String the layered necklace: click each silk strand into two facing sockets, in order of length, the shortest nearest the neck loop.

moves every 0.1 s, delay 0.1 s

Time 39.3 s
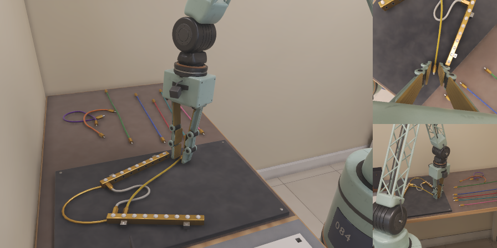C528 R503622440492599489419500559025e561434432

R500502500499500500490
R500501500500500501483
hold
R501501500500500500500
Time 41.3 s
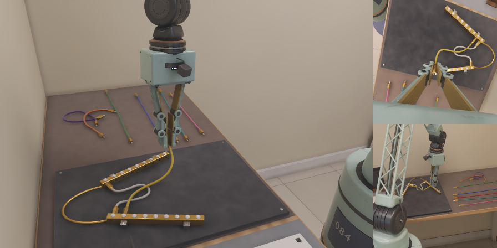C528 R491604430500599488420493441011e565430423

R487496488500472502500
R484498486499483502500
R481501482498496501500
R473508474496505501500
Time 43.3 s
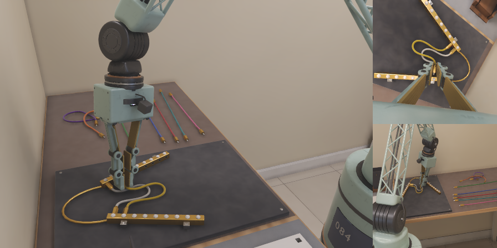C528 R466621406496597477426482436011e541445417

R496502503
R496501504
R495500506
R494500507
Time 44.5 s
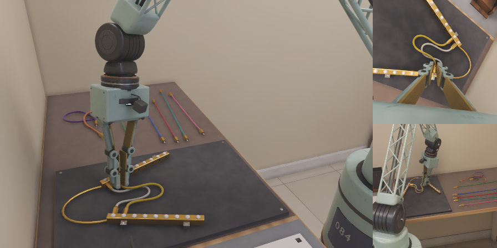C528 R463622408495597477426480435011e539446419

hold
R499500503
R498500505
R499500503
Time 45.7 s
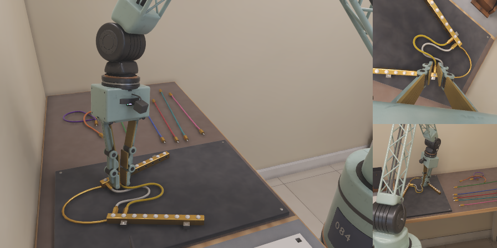C528 R463621409495597477426481436016e541445419

R497468517503500500500
R492474530504500500500
R486485540506500499500
R481495546507500499500
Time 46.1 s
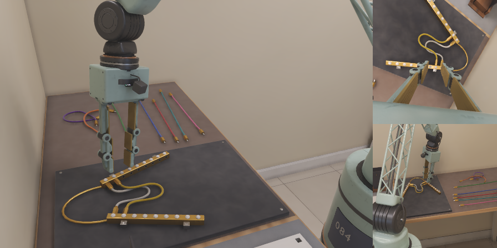C528 R461609418495598481426483435046e546442421

R479499549507500500500
R478501551507500500500
R478501551507500500500
R478501551508500500500
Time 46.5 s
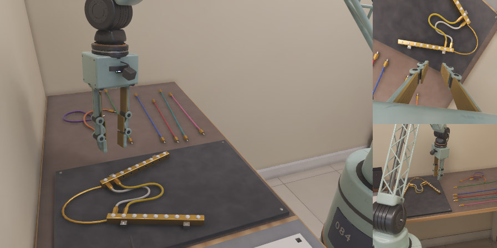C528 R452609438496599489426490433046e541446428

R479501551508500500500
R478502551508500501500
R478501550508500501500
R481501544508500501500
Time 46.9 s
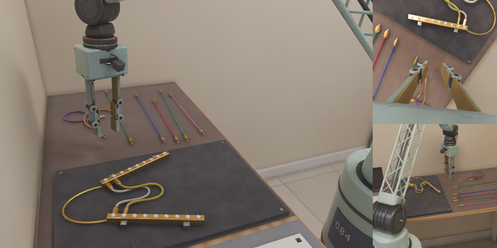C528 R443608458496600498426495433046e536453436

R484501536507500501500
R490501524505500501500
R495501514
R498501505
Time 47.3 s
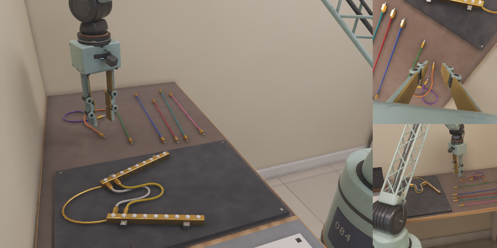C528 R437609471496600503426499432046e533456439

hold
hold
R500500500501500500500
hold
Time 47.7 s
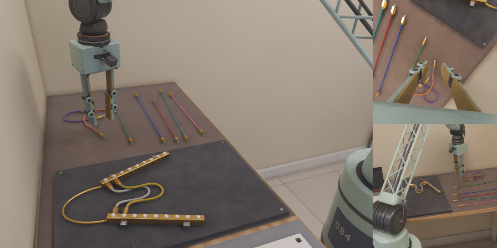C528 R437609471495600505426500432046e533456439

hold
R498506502501500501479
R496513504502500502500
R493524507504500503500
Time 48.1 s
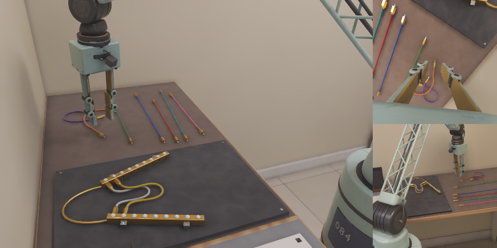C528 R436610472495600506426500432046e532457439

R492530509505500504500
R493529509504499504500
R495522507503499503500
R497516504502500502500
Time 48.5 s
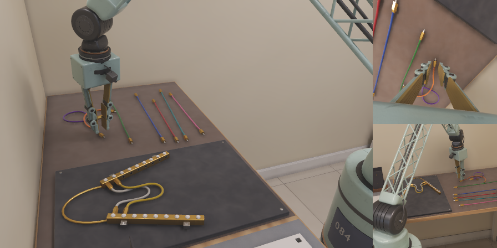C528 R433621475491599511427500432025e527462440

R498513501
R499507501
R500503501
hold
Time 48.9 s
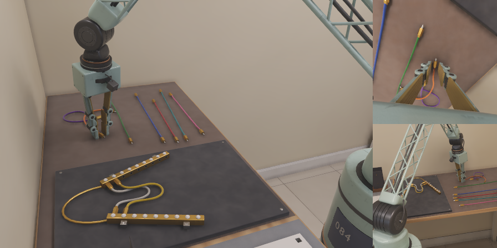C528 R433625476489599512427500432025e526463440

hold
R500502500500500500490
R500502500500500500490
R500502500500500500490
R500501500500500500480
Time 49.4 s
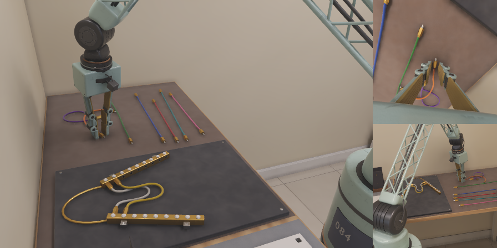C528 R433625476489599511427500432020e526463440

R500501500
hold
hold
hold
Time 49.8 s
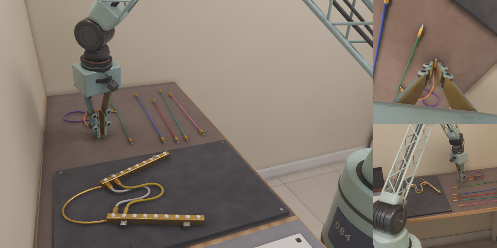C528 R433626476489599511427500432011e526463440

R500497500
R500489500
R501479500500501500500
R501472500500502501500
R502466500500503501500
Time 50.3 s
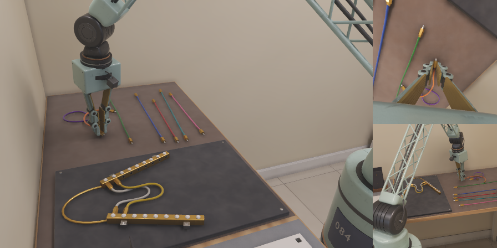C528 R433620476489599512426500433011e529459439

R504459500500504501500
R506451499500506501500
R507446497499506501500
R509444493499507501500
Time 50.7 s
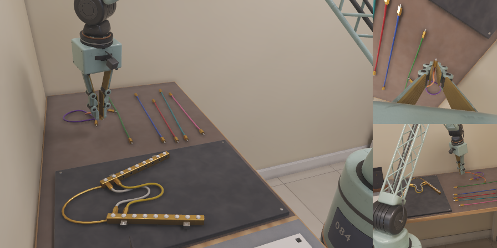C528 R435602476487598513422498438011e539450436

R510444489499508501500
R513447483499509501500
R516452476499509501500
R520460467499510502500
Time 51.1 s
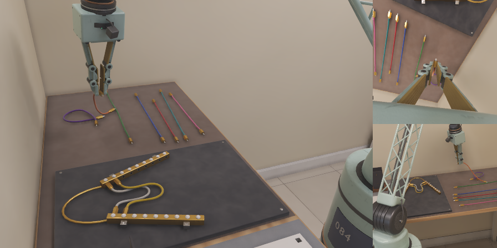C528 R440580471486598513415495447011e553438430

R523470459499511502500
R524483454499511502500
R524496450498512502500
R524507449497512502500
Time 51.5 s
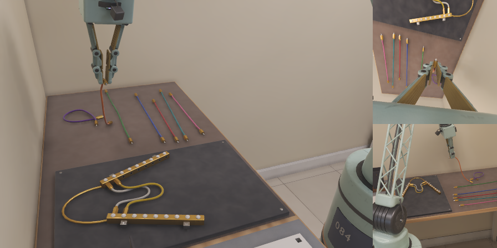C528 R449569454483597515409490461011e566429419

R524515449497511503500
R523520450497510502500
R522525452497509502500
R520528454497508501500
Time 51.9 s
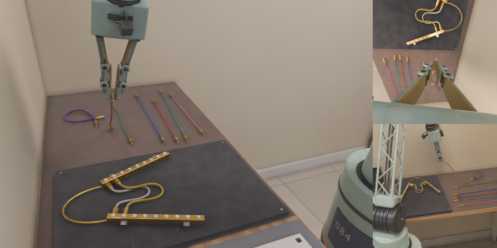C528 R459576434480597516404484476011e572425411

R520530454497507501500
R519532455497507501500
R519533456498507502500
R519535457498506502500
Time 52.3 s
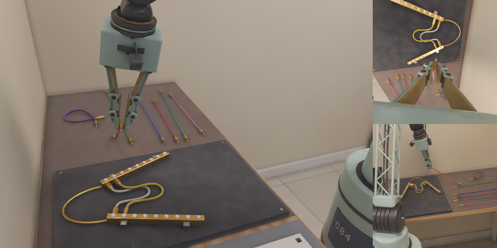C528 R468588415479596516403481487011e571426403

R519536457498506501500
R517535460497505501500
R515534462497505501500
R513530469497504501500
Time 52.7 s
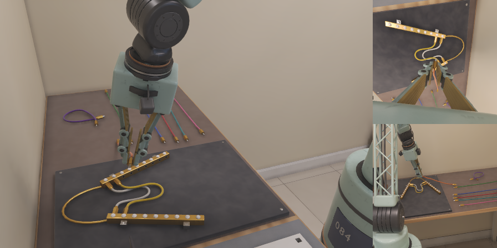C528 R475602399478596517403478496011e566429393

R510526477498503500500
R506525486
R503526490
R502524494
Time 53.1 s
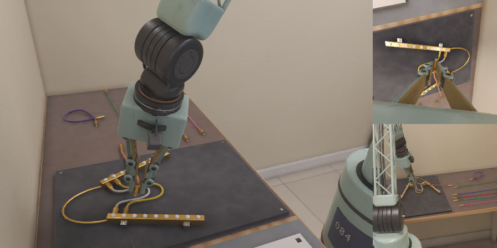C528 R479613390478596517403477500011e559433388

R501516497
R501508500
R499503500
hold
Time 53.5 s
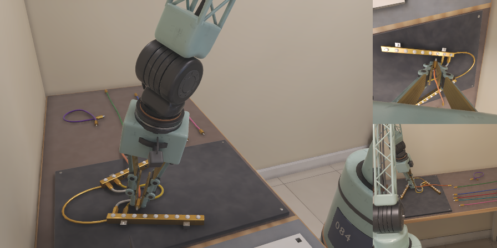C528 R479619389478596516403478500011e555436387

R500499500500501500500
hold
hold
R499503499
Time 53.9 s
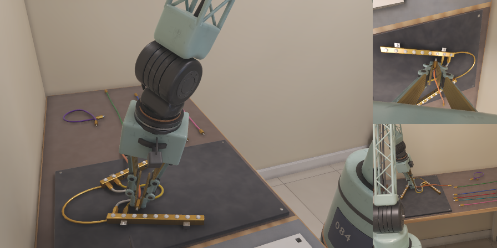C528 R479619389478596516403478501011e555436387

R498505497
R497506497
R498504497
R499503496
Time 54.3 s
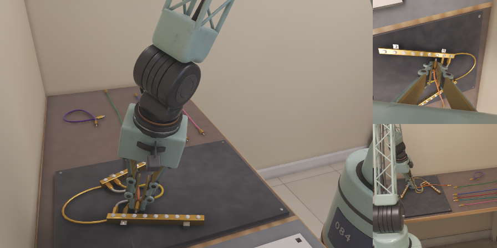C528 R478621388478596517403478501011e553437386

R500501494
R500500492
R500500490
R500500488
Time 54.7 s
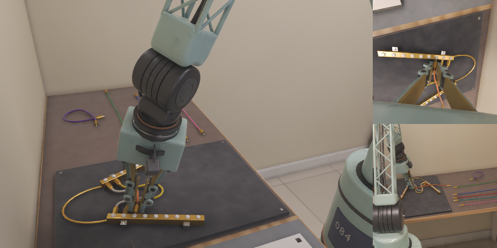C528 R478621386478596517402478501011e553437384

R499500487
hold
hold
R500500498
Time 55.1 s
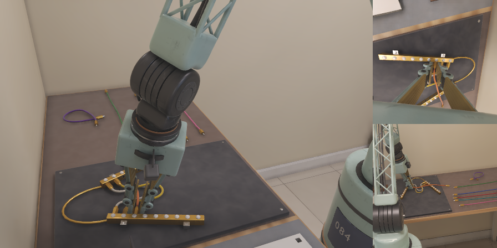C528 R478622384479596519402478501011e553438383

R500500502
R500500502
hold
hold
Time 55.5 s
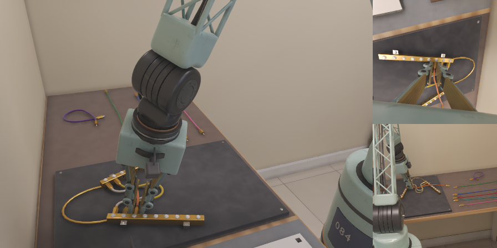C528 R478622384478596516403478500011e553437384

hold
R500499497
R500499495
R500499496
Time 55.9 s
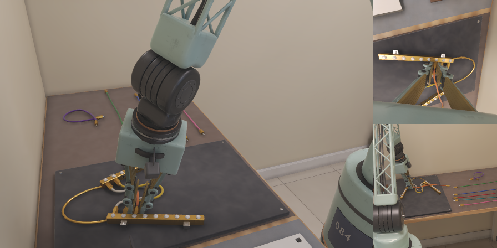C528 R478622384478596517402478501011e553438384

R500500499500500501510
R500500500499500500505
hold
hold
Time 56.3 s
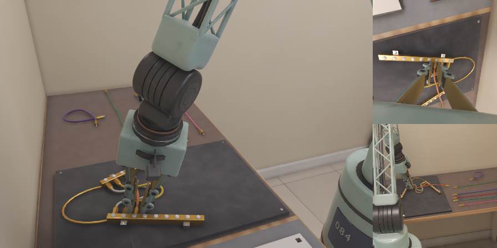C528 R478621384478596518403477500021e553437383

R499500500499500500500
R499500500
R500499500
R502493498499503500500
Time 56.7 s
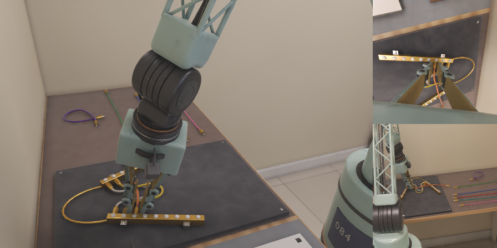C528 R478621384478596517403477500016e554437384

R503484498498507501530
R504473500496512501500
R504469503494516501500
R502477506494517500500
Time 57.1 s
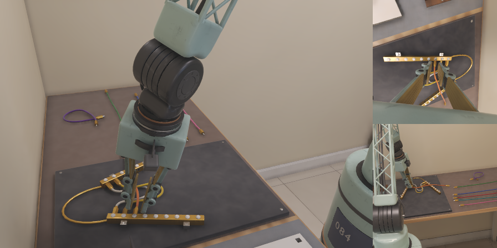C528 R480614384478596516404476513035e561432386

R499488509496516500500
R494496515495521499500
R492497522493528499500
R489499530492533499500
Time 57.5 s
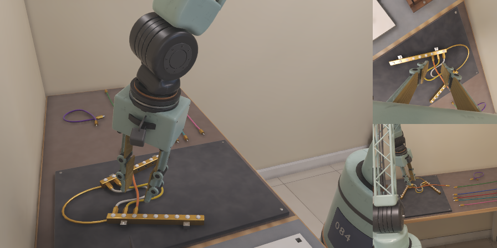C528 R479608388483598513411479541046e562431391

R488500535492534500500
R487500537492534500500
R487501537492534500500
R486500537493535500500
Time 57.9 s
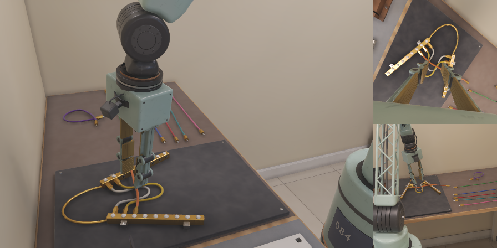C528 R473608402489599508442488580046e557434402

R487500537493535500500
R486500537493534500500
R486500537494534499500
R486500537495535498500
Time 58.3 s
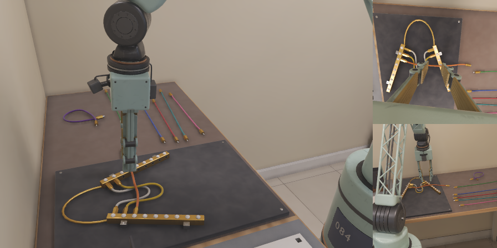C528 R467608417493600501487498599046e552437413

R486500537496535496500
R486501537497535495500
R486500537497535495500
R487501536497534495500
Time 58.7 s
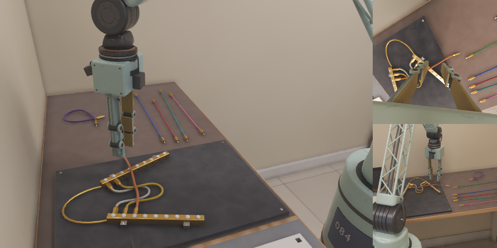C528 R461608432499600496537504593046e545442423

R487500537497534495500
R487501537497535495500
R487500536497534495500
R488501533497531495500
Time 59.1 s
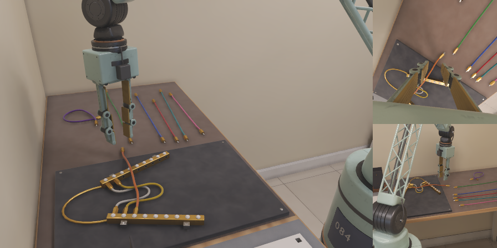C528 R456608447504599490577503563046e539449434

R489501528498527496500
R493501519499518498500
R496500510500510499500
hold
